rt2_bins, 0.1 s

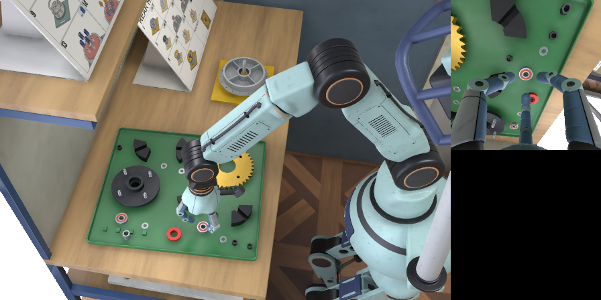R 448 149 62, -1 -1 -100, 26 97 -1, 43, tips 0 -30 147, 26 15 147, -26 15 147. Base. Camera 290 795 1255, 9 -59 -81, -98 -17 1

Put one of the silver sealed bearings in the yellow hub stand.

0 128 128 128 128 128 128 178 128 128 128 128 128 128 128 128 128 128 128 128
